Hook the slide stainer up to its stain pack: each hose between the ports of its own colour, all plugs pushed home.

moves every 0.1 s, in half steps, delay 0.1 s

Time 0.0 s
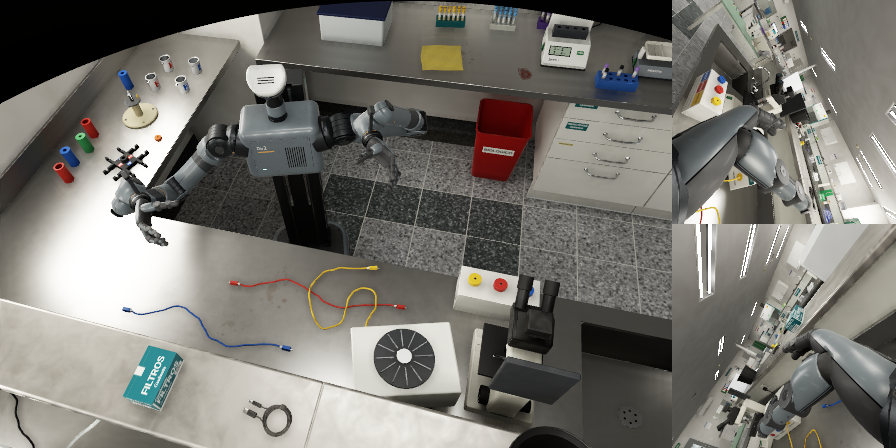C554 R359776459596488475476510403096t517487622i529606624m506607625r482607621e323850551 L515761486459482411414476545096t517513622i529394624m506393625r482393621e557818592

hold
Rm500498500
Rm500481499r501490501
Rm500456486r504458495
Ri500499500m500444464r505436468
Rm500456457r504446448
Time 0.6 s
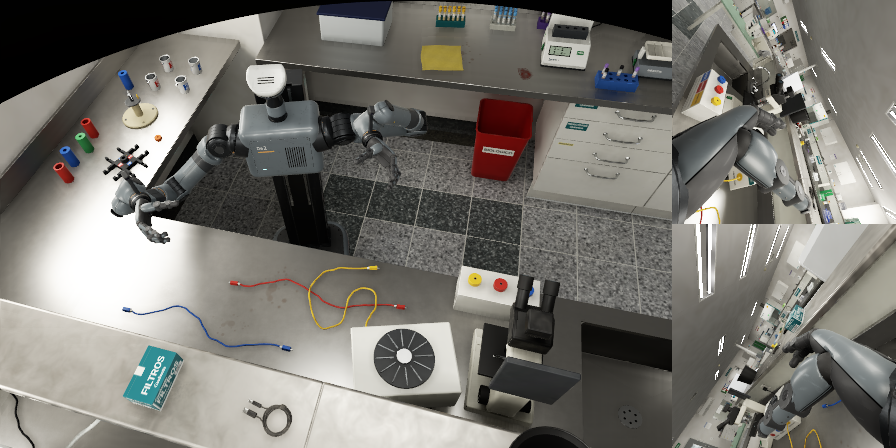C554 R359776459596488475476510403081t517487622i529606624m506564611r486566616e323850551 L515761486459482411414476545096t517513622i529394624m506393625r482393621e557818592

Rm500479467r501474452
hold
Rm500498493r500500492
Rm500500495r500500497
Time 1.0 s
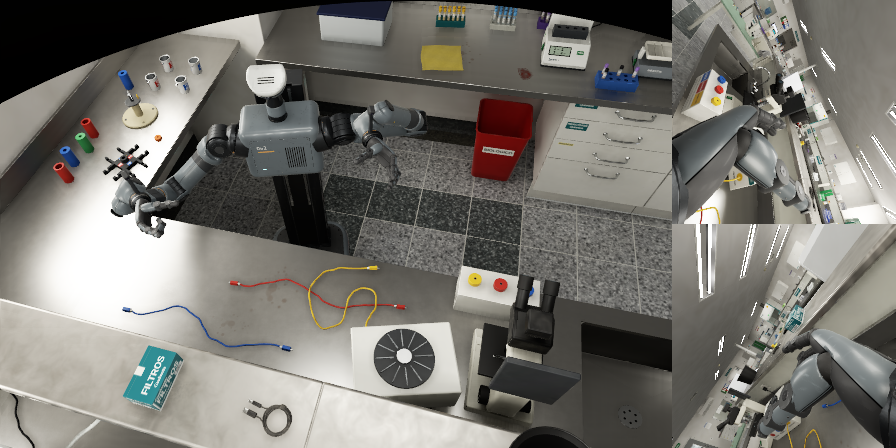C554 R359776459596488475476510403071t517487622i529605624m506544579r487540568e323850551 L515761486459482411414476545096t517513622i529394624m506393625r482393621e557818592

R500494500r500500499 L500494500
R500482500e500482500 L500482500e500482500
R500466500e500466500 L500466500e500466502
R500452502e498456498 L500454502e500454498
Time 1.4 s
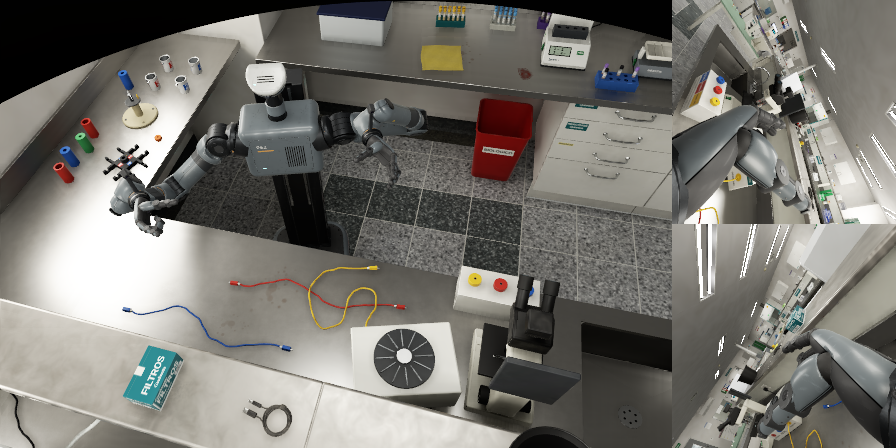C554 R359773459596488475476510403071t517487622i529605624m506544575r487540567e323848551 L515758486459482411414476545096t517513622i529394624m506393625r482393621e557817592

R500452502e496454496 L500452502e502454494
R500454500e498456498 L500454500e502458496
R500460498e502460500 L500460498e500460500
R500462500e502460502 L500460500e500460502
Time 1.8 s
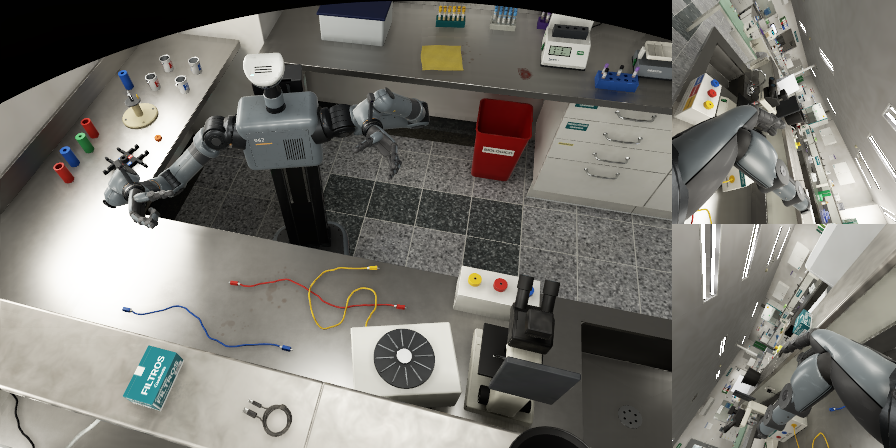C554 R359763459596488475476510403071t517487622i529605624m506544575r487540567e322838550 L515748486459482411414476545096t517513622i529394624m506393625r482393621e558807591

R500464500e502462504 L500462500e498462504
R500472502e504468506 L500472502e496470508
hold
R500498500
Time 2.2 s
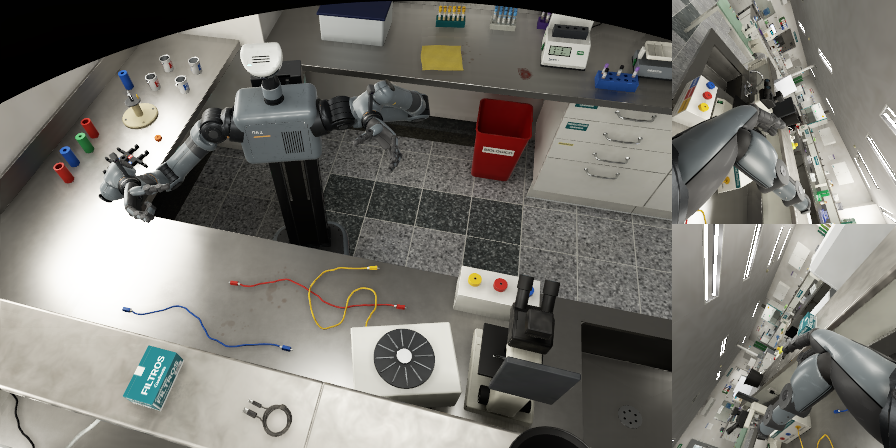C554 R359756460596488475476510403071t517487622i529605624m506544575r487540567e323830551 L515741487459482411414476545096t517513622i529394624m506393625r482393621e557799592

L500500498
hold
hold
B499500501
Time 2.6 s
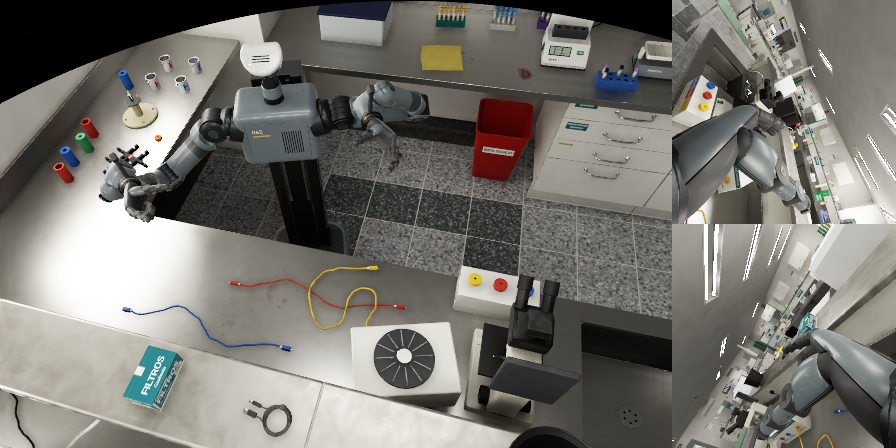C554 R359757459596488475476510403071t517487622i529605624m506544575r487540567e323830551 L515742486459482411414476545096t517513622i529394624m506393625r482393621e557799592

B496500510
B489500526
R502498502 L502498504 B482499544
R506496506 L506498510e498498508 B476499558
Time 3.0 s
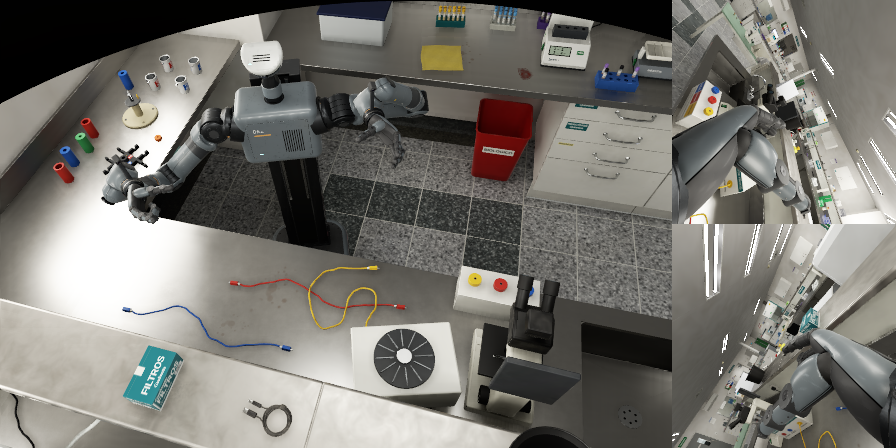C554 R365757458597488479481510402071t517487622i529605624m506544575r487540567e324830550 L519742492463483409412476541096t517513622i529394624m506393625r482393621e557799598

Le497496512 B473498565
B471498569
R498500500 B471498569
B473498562
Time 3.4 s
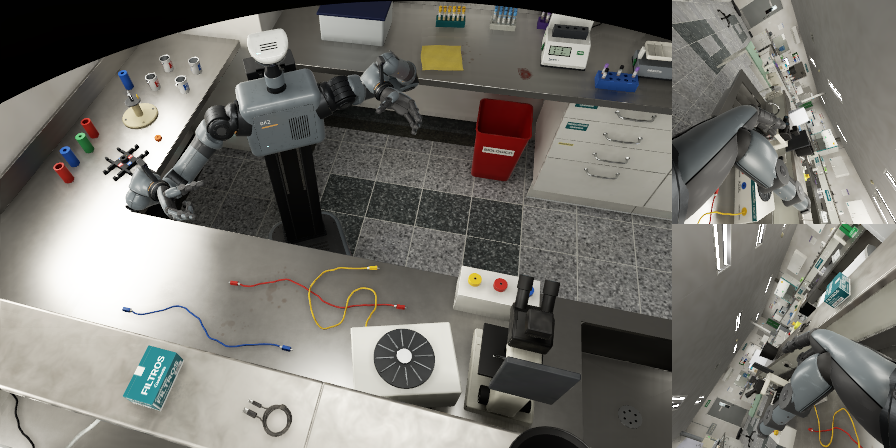C554 R394756461599488502503510401071t517487622i529605624m506544575r487540567e334830539 L537742529484482403405476520096t517513622i529394623m506393625r482393621e548798643

B477499552
B482499539
R499502497 L500500496 B489499524
R498502495 L499500493 B497500511
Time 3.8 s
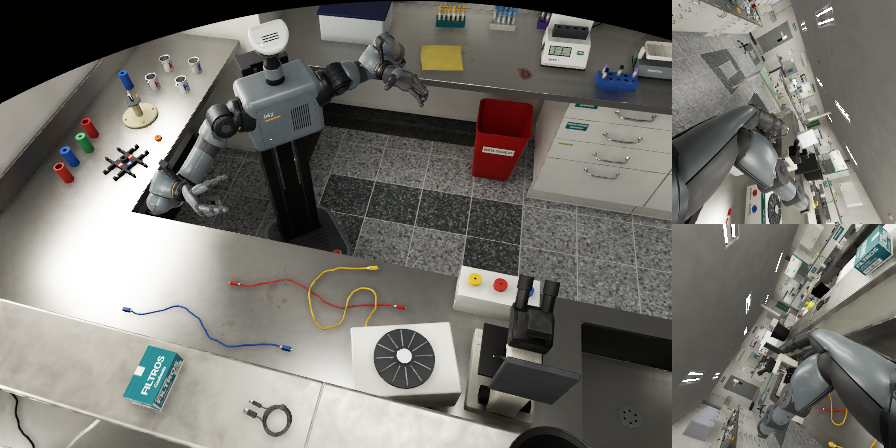C554 R409756465598488514515510402071t517487622i529605624m506544575r487540567e340830535 L542741550496482402403476508096t517513622i529394623m506393625r482393621e540798662

R496502494 Le506506492 B507500509
L500502489 B517500521
R506504492 B526501540
L509504495e495494506 B534502556
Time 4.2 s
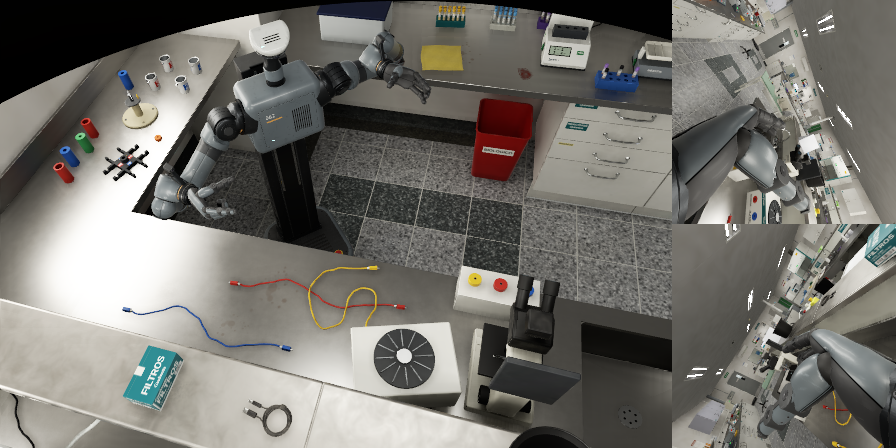C554 R415756461598488518519510402071t517487622i529605624m506544575r487540567e343830530 L545741551500482402403477504096t517513622i529394623m506393625r482393621e540799664

Le494494508 B541502566
R509500500 L508502502 B545503570
B548503573
B548503574
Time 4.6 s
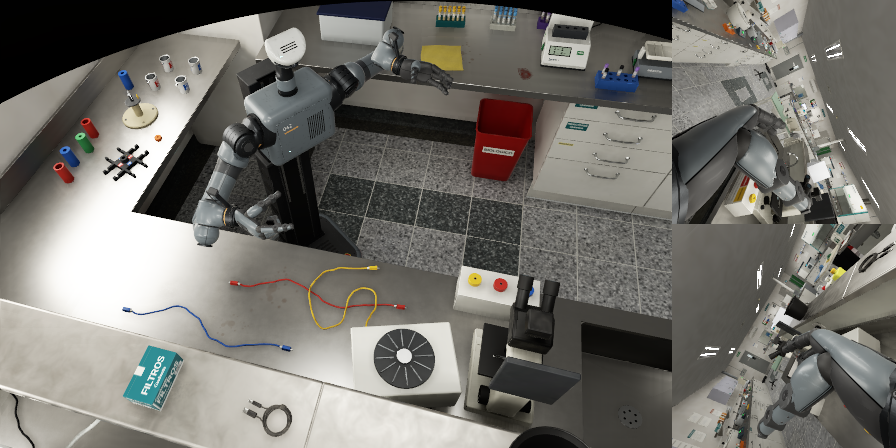C554 R456757446592488537538510408071t517487622i529605624m506544575r487540567e368830502 L565742560520482404404476485096t517513622i529394623m506393625r482393621e536798670

B546503570
B542503565
B537502556
B529502543
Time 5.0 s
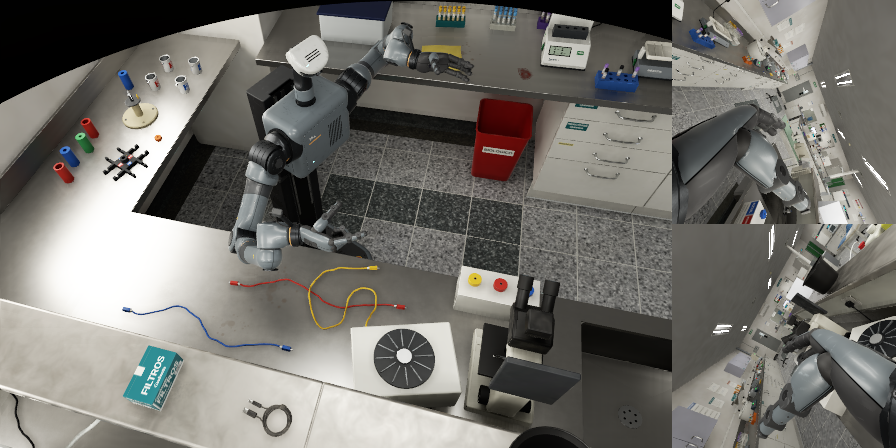C554 R499757438583488555556510418071t517487622i529605624m506544575r487540567e402830474 L583742572539482410409476466096t517513622i529394623m506393625r482393621e531798674

B520501529
R490498500 B510501514
R487496500 L490496500e509506495
hold
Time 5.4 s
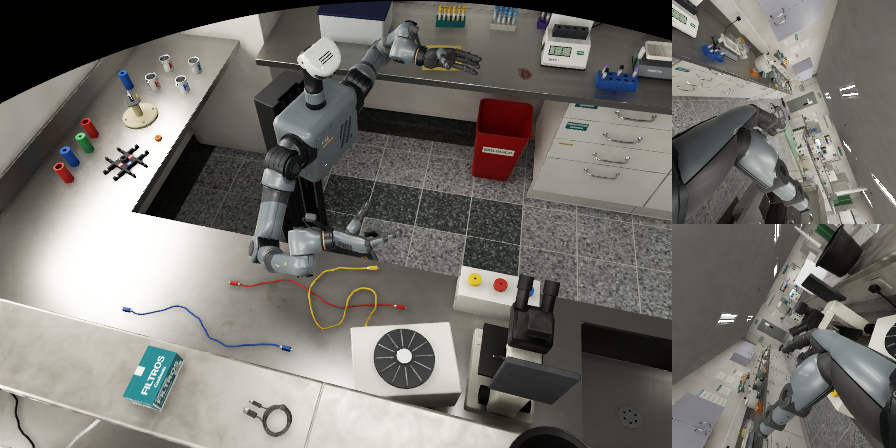C554 R516757437578488561562510422071t517487622i529605624m506544575r487540567e420830464 L589742577546482413412476459096t517513622i529394623m506393625r482393621e529798676

L496498501
hold
hold
hold
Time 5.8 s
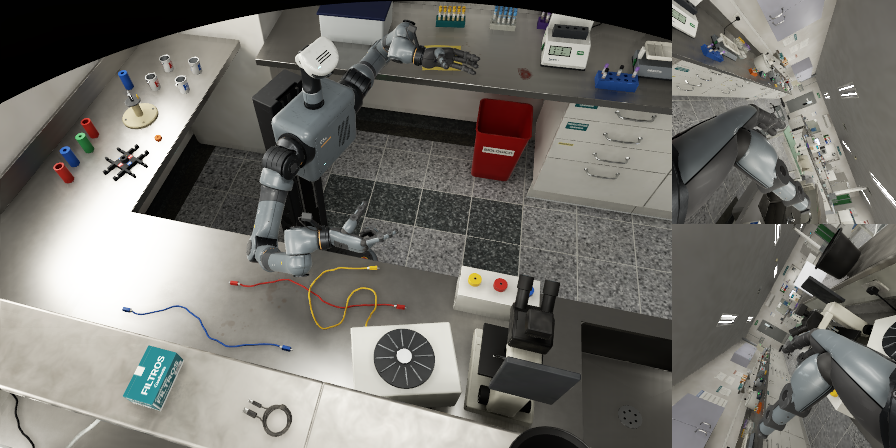C554 R514756437579488561562510422071t517487622i529605624m506544575r487540567e419830465 L588741577545482413412476459096t517513622i529394623m506393625r482393621e530799675

R498500501
hold
hold
R501498502i500499501 B500500500
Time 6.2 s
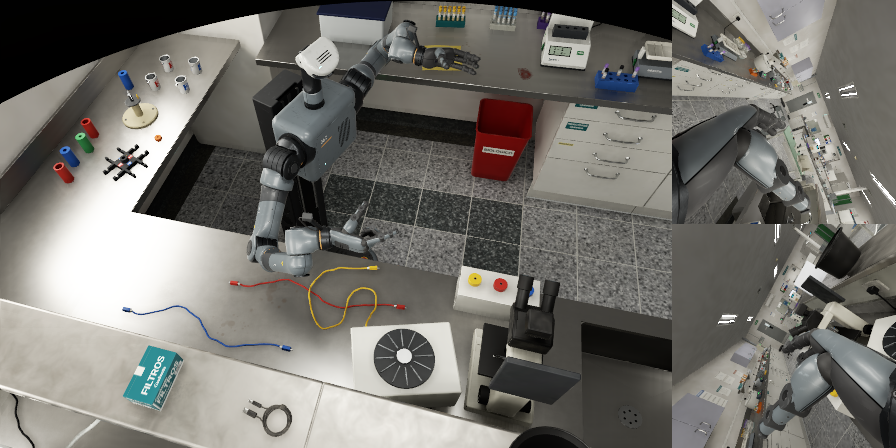C554 R514756437578488561562510422071t517487622i529605624m506544575r487540567e419830465 L588741577545482413412476459096t517513622i529394623m506393625r482393621e530799675

R506490505505504506500t500506502i499489502
R511484511508508514500t500511502i498483500
R518494514512510521500t500512502i499486499
R524510514515512526500t500511500i499490493
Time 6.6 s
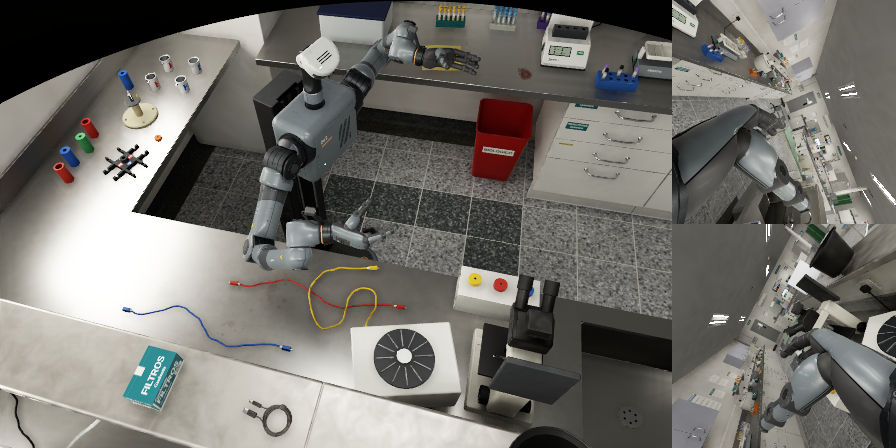C554 R516755439581491557558517420056t517494624i528591625m506544575r487540567e417826463 L588742577545482413412476459096t517513622i529394623m506393625r482393621e530799675

R530524512515514529500t500510495i499490487
R534532511513514530500t500509491i499489486
R533540510515512532500t500511485i499490490
R533544510513512533500t500510487i499490496
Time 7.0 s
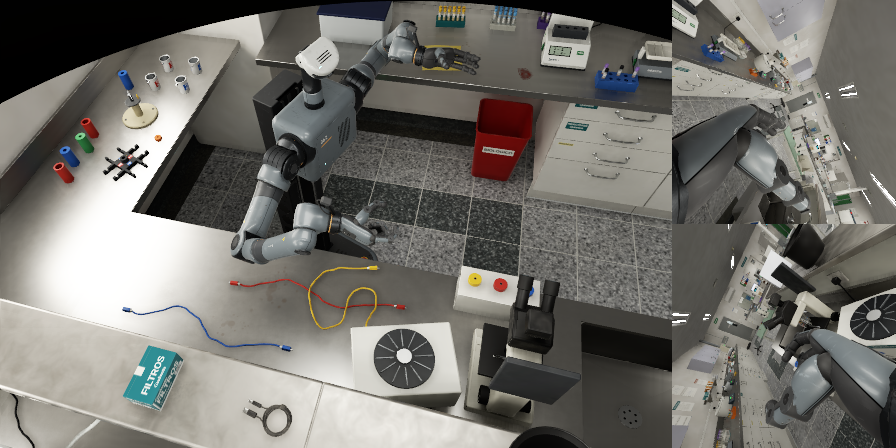C554 R523761441587504549544537418036t517508618i527577611m506544575r487540567e411815458 L588742577545482413412476459096t517513622i529394623m506393625r482393621e530799675

R536546510510510533500t500511492i499494499
R537550509509510534500t500511497i500495500
R538558506507508535500t500503499i499496499r500500499
R538562506504508535500t501512497i499486495m500500498r500500498
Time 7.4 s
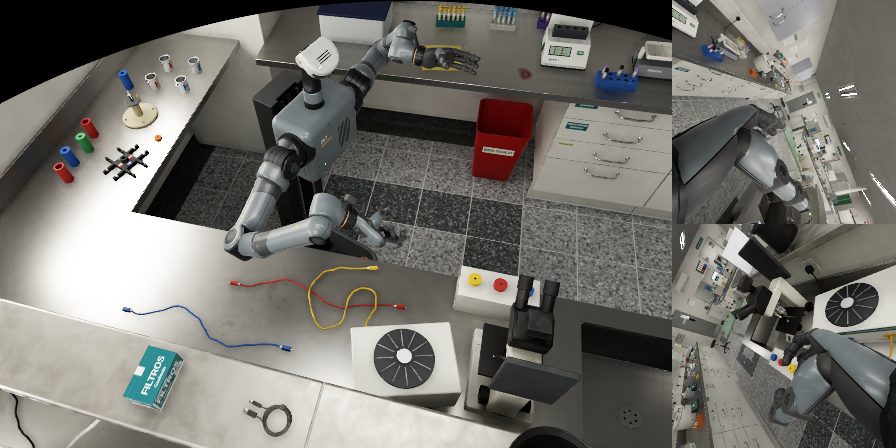C554 R531774443587525543524554419018t517522608i526569609m506544575r487540567e410798452 L588741577545482413412476459096t517513622i529394623m506393625r482393621e530799675

R536568505500508536500t500501500i500499500m500500501r500501500e527444479
R535572503498508537500t500502500m500500501r500500501e534454479
R535576503495506536500r500500501e544470478
R535582503491506535500e555488480
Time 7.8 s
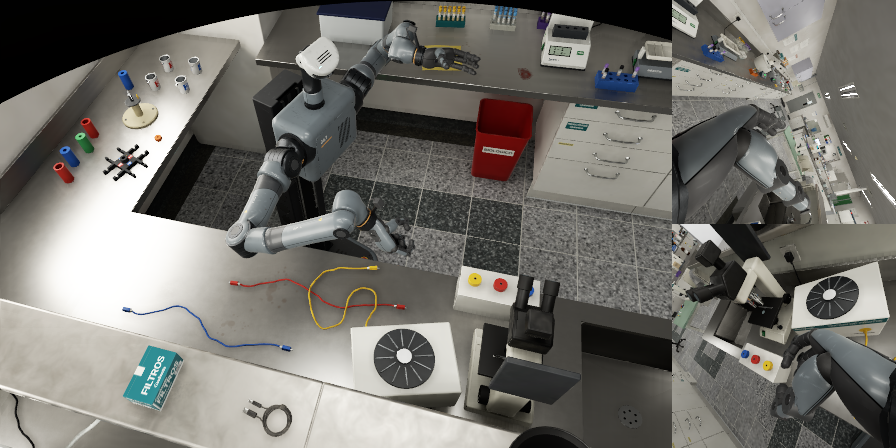C554 R538788443581545538507558419014t517525607i526566608m506544575r487540567e415790449 L588742577545482413412476459096t517513622i529394623m506393625r482393621e530799675

R534588504489506534500
R530592502487504533500
R526596500483504531500
R522598498479506529500
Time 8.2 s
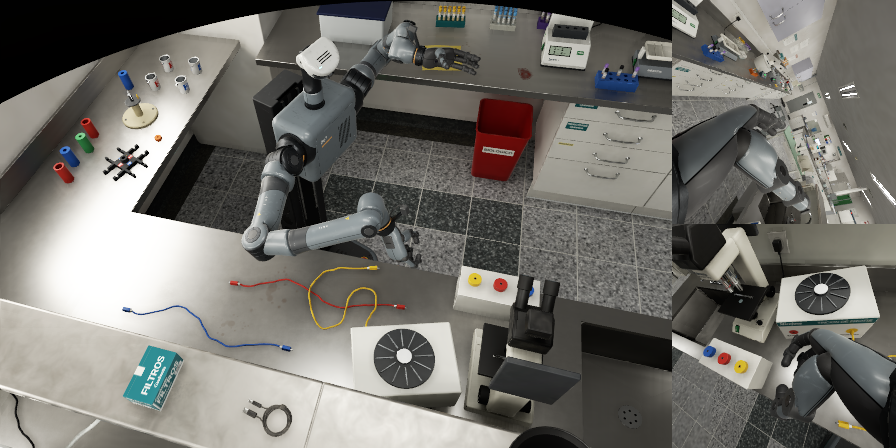C554 R544808444568567531490550414015t517524607i526568609m506544575r487540567e428789445 L588742577545482413412476459096t517513622i529394623m506393625r482393621e530799675

R515598496478506527500
R508602494477506526500
R499602493476506521500
R493600491475506517500
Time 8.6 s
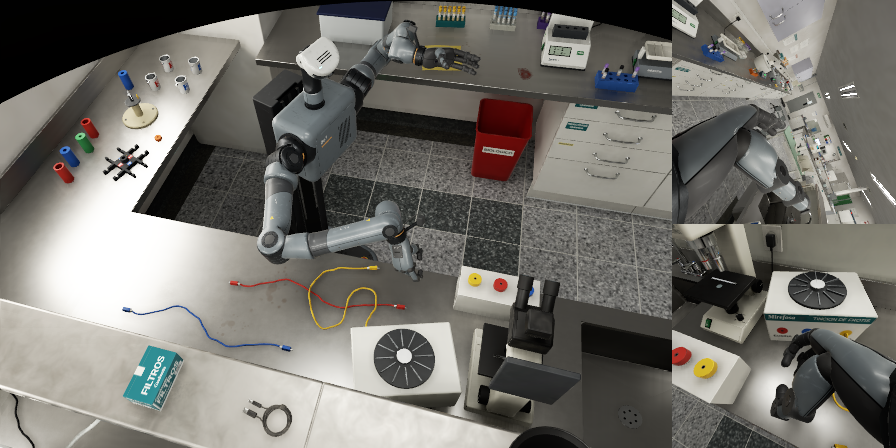C554 R547831442554583515478531408015t517524607i526568609m506544575r487540567e438793444 L588742577545482413412476459096t517513622i529394623m506393625r482393621e530799675

R485598487478506514500
R475598484480506513500
R465594481483506511500e489534509
R458590479485504507500e479530509
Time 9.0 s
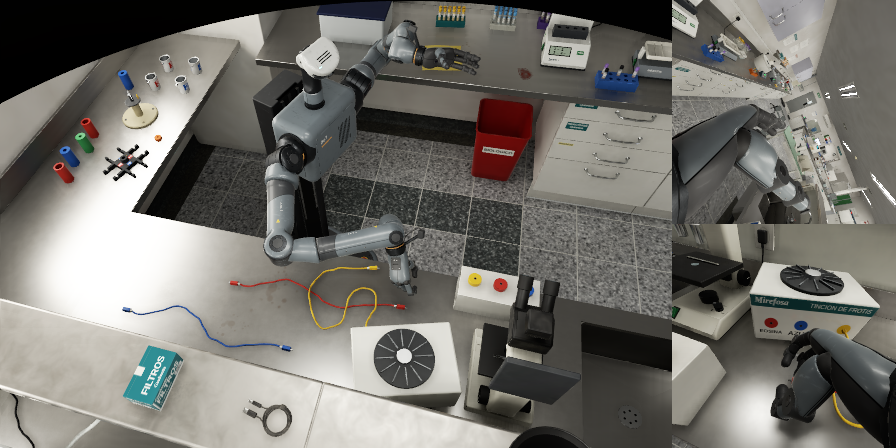C554 R542853438545589500472514405015t517524607i526568609m506544575r487540567e441799445 L588742577545482413412476459096t517513622i529394623m506393625r482393621e530799675

R454578477491502505500
R456566479494502502500
R462548481496502501500
R472534486
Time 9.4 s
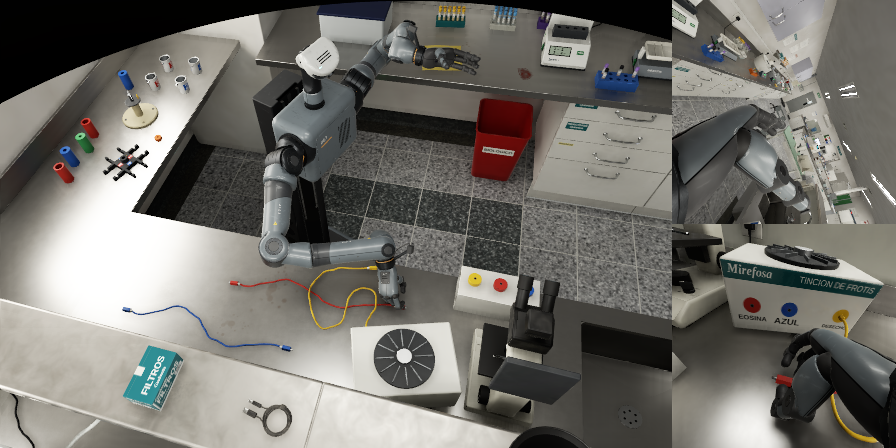C554 R533869433543590493470507405015t517524607i526568609m506544575r487540567e435803447 L588742577545482413412476459096t517513622i529394623m506393625r482393621e530799675

R485516494
hold
R500500500
hold
R500502500
R502514496
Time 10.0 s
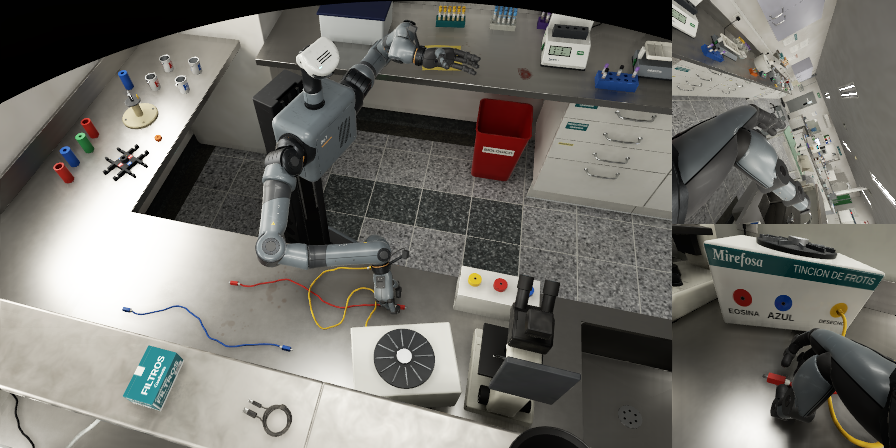C554 R530872432542590492470506405015t517524607i526568609m506544575r487540567e432804447 L588742577545482413412476459096t517513622i529394623m506393625r482393621e530799675

R504528492500498497500
R504532495
R500526497
R500516500
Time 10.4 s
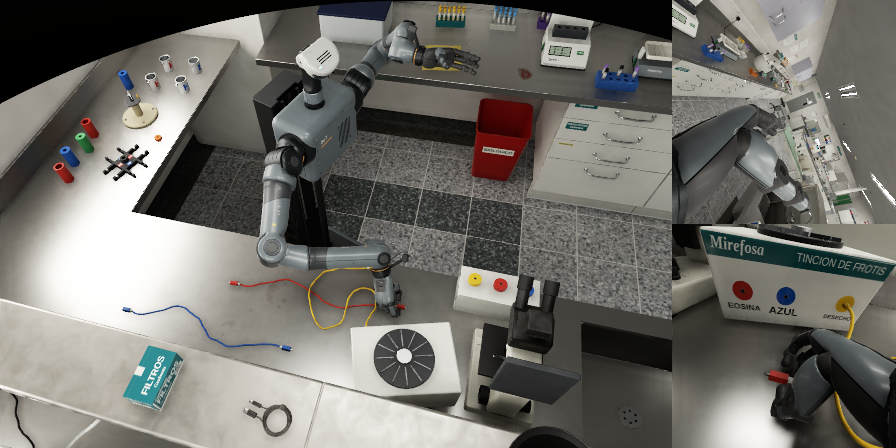C554 R531877431544590493471507405015t517524607i526568609m506544575r487540567e433806448 L588742577545482413412476459096t517513622i529394623m506393625r482393621e530799675

hold
hold
hold
R500504500
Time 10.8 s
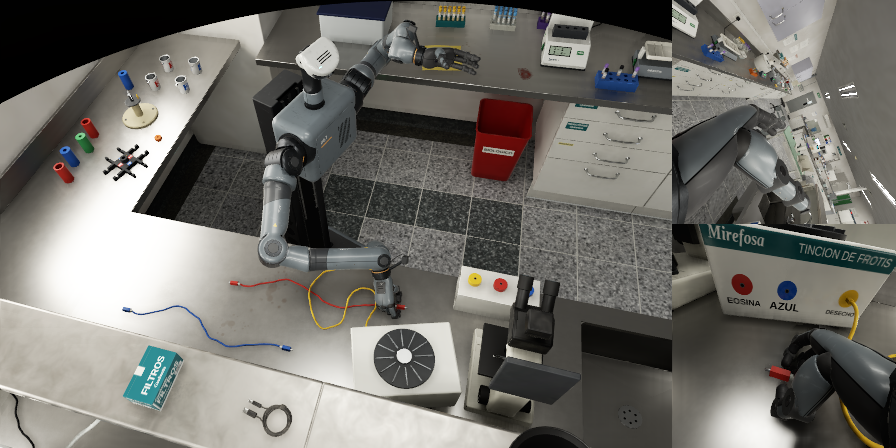C554 R531879431544590493471506405015t517525607i526568609m506544575r487540567e433807448 L588742577545482413412476459096t517513622i529394623m506393625r482393621e530799675

R500508500
hold
hold
Rt499500501
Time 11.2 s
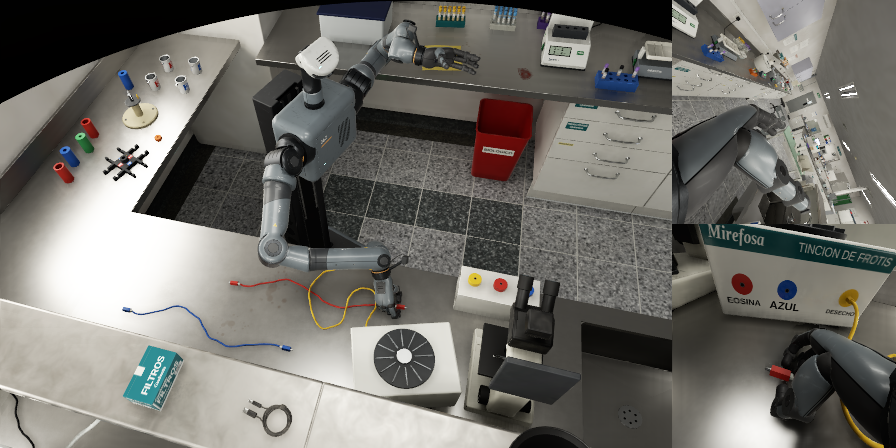C554 R531879431544590493471506405014t518525607i526568609m506544575r487540567e433807448 L588741577545482413412476459096t517513622i529394623m506393625r482393621e530799675

hold
R499506498
R499506496
R499504496t499502501i500498500
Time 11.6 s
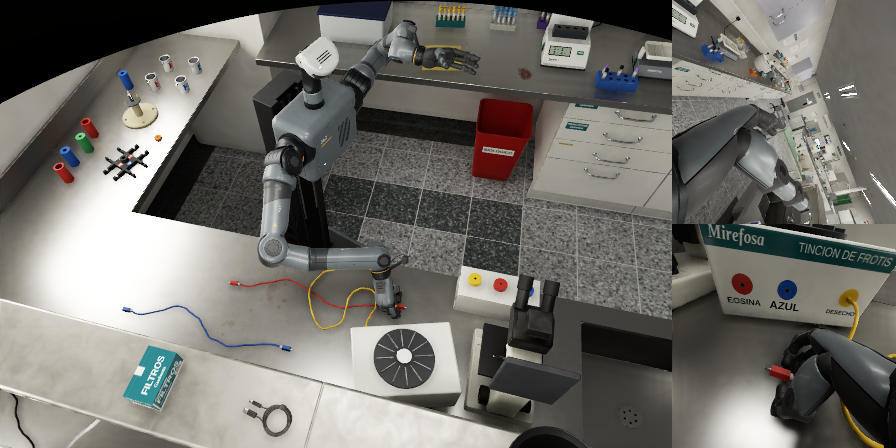C554 R531879431544590493471507405014t518525607i526568609m506544575r487540567e433807448 L588742577545482413412476459096t517513622i529394623m506393625r482393621e530799675

Rt499504501i499495500
hold
Rt500504500i500495500
Ri500495500
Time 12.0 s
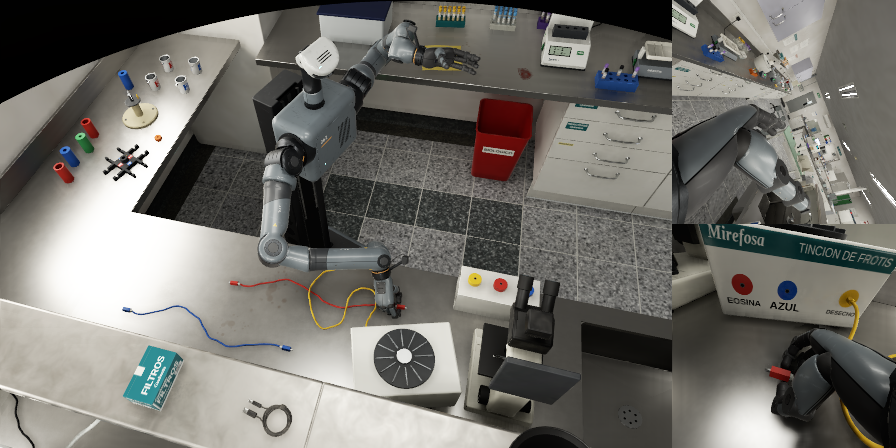C554 R531879431544590493471507405009t518528607i525563609m506544575r487540567e433807448 L588742577545482413412476459096t517513622i529394623m506393625r482393621e530799675

Ri500495500
Rt499502500i499495500
Rt499499500i500499499
Rt500502499i500497498m500500498r500500499
